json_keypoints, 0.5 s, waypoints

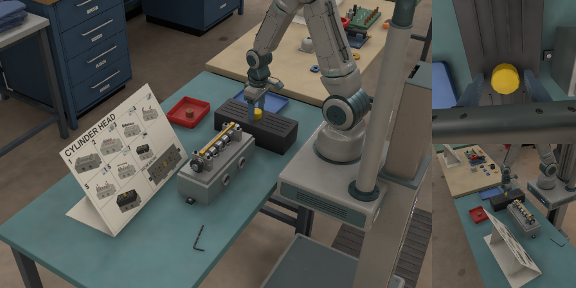R 412 -68 100, 0 0 -100, 0 100 0, 62. Camera -289 1296 1144, 43 -66 -61, -84 -54 0
{"arm": {"points": [412.1, -67.8, 220.0, 411.6, -108.5, 99.9, 411.9, -26.6, 100.1]}}

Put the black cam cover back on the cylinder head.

{"arm": {"points": [409.5, -63.4, 221.1, 409.4, -84.7, 101.1, 409.6, -42.7, 101.0]}}
